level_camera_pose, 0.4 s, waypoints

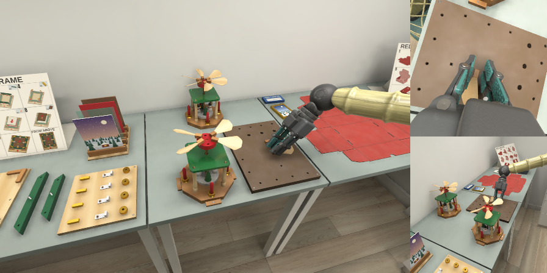R 263 521 537, -53 84 -13, -24 0 97, 24. Camera 574, 0 66 75, 100 0 0
R566630384447584487476500597024

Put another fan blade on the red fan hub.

R566631384447584487476500597024
